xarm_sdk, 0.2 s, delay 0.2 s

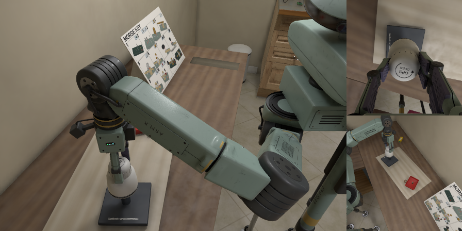R 683 175 174, 1 0 -100, 9 -100 0, 53. Base. Camera 553 578 664, 0 -77 -63, -100 0 0
arm.set_servo_cartesian([683.0, 175.2, 174.3, -180.0, -0.3, 5.3])
arm.set_gripper_position(374)
base.move(0.0, 0.0, 0.0)

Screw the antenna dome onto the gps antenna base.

arm.set_servo_cartesian([683.0, 175.4, 172.2, -180.0, -0.2, -44.1])
arm.set_gripper_position(282)
